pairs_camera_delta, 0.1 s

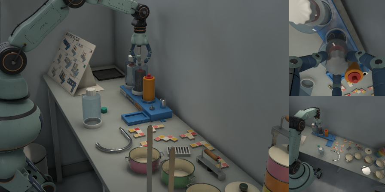R -21 -178 1854, 0 92 38, 81 22 -55, 41, tips 0 -28 146, 24 15 146, -25 15 146. Base. Camera 777, 1 -92 -39

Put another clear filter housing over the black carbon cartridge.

position x=+0 y=+0 z=+0 rotation rx=-0.4 ry=-24.4 rz=-10.2 grip=+3 thumb thumb_x=+0 thumb_y=-1 thumb_z=+0 index index_x=+1 index_y=+0 index_z=+0 middle middle_x=-1 middle_y=+1 middle_z=+0 | base forward=+0 left=+0 turn_left=+0.0
